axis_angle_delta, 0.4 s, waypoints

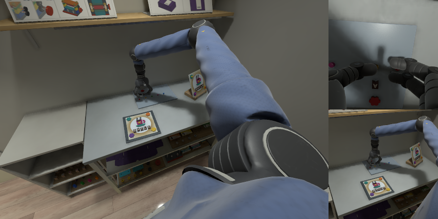R 870 -486 852, -2 2 -100, 33 94 1, 21, tips 0 -23 158, 15 21 160, -15 21 160. Camera 119 -62 1494, 54 -48 -69, -66 -75 0

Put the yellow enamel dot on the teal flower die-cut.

position: 2.0 -2.4 -1.9; rotation: -0.66 -0.75 -0.01 0.9; gripper: 2.1; thumb: 0.0 0.0 0.0; index: 0.0 0.0 0.0; middle: 0.0 0.0 0.0
